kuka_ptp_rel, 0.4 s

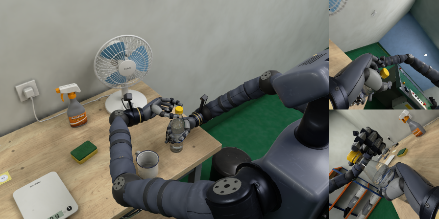R joints 75 23 -124 63 35 63 130, 506 13 971, -64 77 2, 77 64 2, 13, tips 15 28 121, 22 60 123, 5 51 123, -12 57 119, -28 85 110. L joints 59 21 -58 60 141 -75 -2, 530 -14 1085, -78 -61 -9, -62 79 0, 33, tips 15 -14 124, 15 -79 125, 6 -44 75, -10 -40 66, -21 -39 60. Torso joints 752. Camera -119 570 1849, 59 -47 -66, -62 -78 0

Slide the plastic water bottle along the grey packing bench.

R: PTP_REL {A1 -0.18, A2 -0.17, A3 0.13, A4 -0.16, A5 0.14, A6 0.13, A7 0.12}
R: GRIP(0.0)
L: PTP_REL {A1 -0.61, A2 0.41, A3 -0.06, A4 1.98, A5 -0.26, A6 1.27, A7 0.56}
